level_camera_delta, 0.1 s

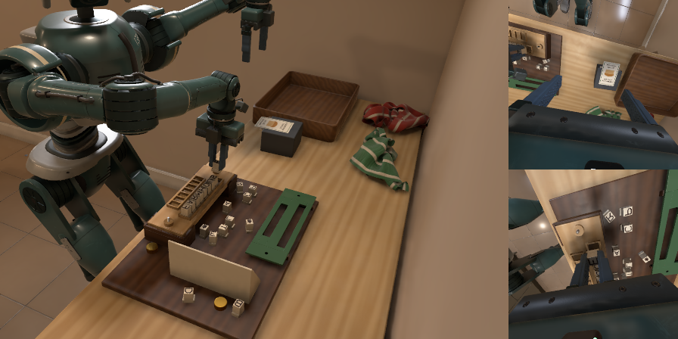R -60 591 910, -6 100 -4, 92 4 -39, 17. L 23 380 1169, 0 100 0, 38 0 92, 110. Base. Camera 715, 3 55 83, 100 -6 0

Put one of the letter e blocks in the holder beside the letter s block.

R500519500500500500483 L500500500 B500500500
